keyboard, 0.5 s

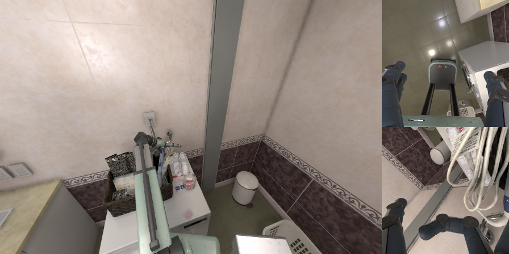R -137 608 702, 65 66 38, -76 56 33, 99, tips 0 -75 145, 12 103 128, -12 -22 97. L -657 443 -28, -1 100 0, 7 0 100, 126, tips 0 75 145, 12 -74 147, -12 -74 147. Camera 844, 0 52 85, 100 0 0

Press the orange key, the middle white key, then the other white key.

R> f3 w2 x1 index 0 -4 4
